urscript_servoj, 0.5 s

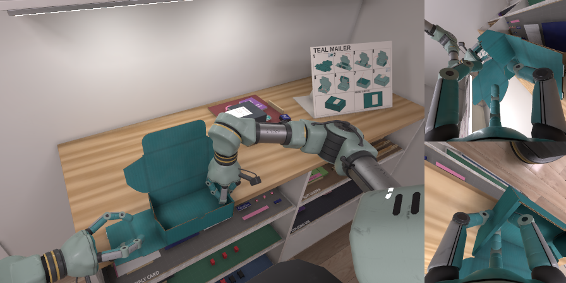R joints 82 30 -80 99 -137 119 117, 506 -131 31, 1 0 -100, -1 100 0, 1, tips 0 -10 143, 5 6 142, -6 6 142. L joints 24 28 -2 103 -110 100 91, 479 139 74, 15 -96 -24, 7 25 -97, 53, tips 0 34 147, 30 -17 146, -30 -18 146. Torso joints 256. Base. Camera 67 169 650, 68 -40 -62, -49 -87 3
servoj([1.4243, 0.5309, -1.3936, 1.7269, -2.3941, 2.0778, 2.0340]) # right
rq_move(252) # right
set_thumb([0.000, -0.010, 0.143]) # right
set_index([0.005, 0.006, 0.142]) # right
set_middle([-0.006, 0.006, 0.142]) # right
servoj([0.4106, 0.4942, -0.0347, 1.8033, -1.9198, 1.7393, 1.5868]) # left
rq_move(161) # left
set_thumb([0.000, 0.034, 0.147]) # left
set_index([0.030, -0.017, 0.146]) # left
set_middle([-0.030, -0.018, 0.146]) # left
set_torso([0.256])
set_base([0.000, 0.000, 0.0000])

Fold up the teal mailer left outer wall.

servoj([1.4120, 0.5289, -1.3988, 1.7182, -2.3971, 2.0698, 2.0325]) # right
rq_move(223) # right
set_thumb([0.000, 0.010, 0.130]) # right
set_index([-0.018, -0.011, 0.123]) # right
set_middle([0.017, -0.010, 0.123]) # right
servoj([0.1289, 0.4406, 0.1642, 1.8094, -1.8242, 1.6991, 1.4923]) # left
rq_move(179) # left
set_thumb([0.000, 0.030, 0.147]) # left
set_index([0.026, -0.015, 0.146]) # left
set_middle([-0.026, -0.015, 0.146]) # left
set_torso([0.255])
set_base([0.000, 0.000, -0.0002])
